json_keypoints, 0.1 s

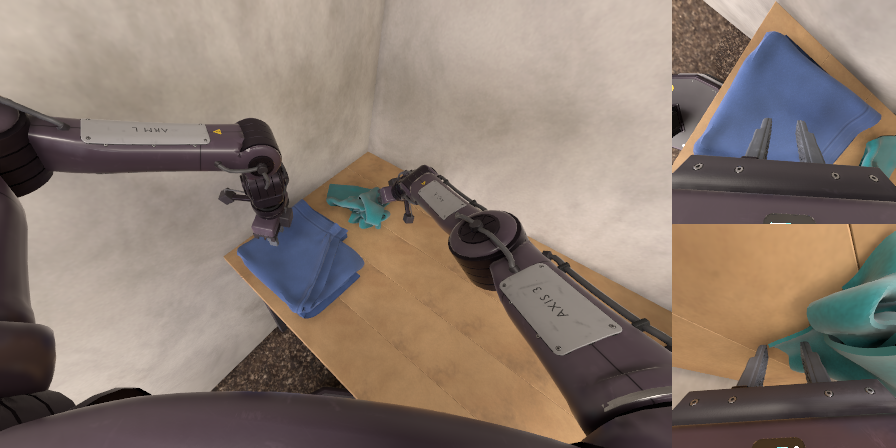R 775 -106 798, 53 21 -82, -37 93 0, 41. L 500 197 917, 11 9 -99, 99 -9 10, 30. Base. Head 6 52. Camera 132 10 1452, 61 6 -79, 10 -100 0
{"right": {"points": [711.4, -131.4, 896.0, 786.5, -133.8, 797.7, 764.2, -77.6, 797.9]}, "left": {"points": [486.7, 186.4, 1036.2, 524.7, 194.5, 920.0, 475.1, 198.9, 914.9]}, "base": [0.0, 0.0, 0.000], "head": [0.098, 0.900]}

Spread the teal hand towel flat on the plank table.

{"right": {"points": [704.5, -134.1, 897.9, 778.6, -135.8, 798.8, 755.9, -80.1, 799.2]}, "left": {"points": [487.2, 185.5, 1036.1, 525.1, 193.7, 919.8, 475.5, 198.1, 914.7]}, "head": [0.100, 0.900]}
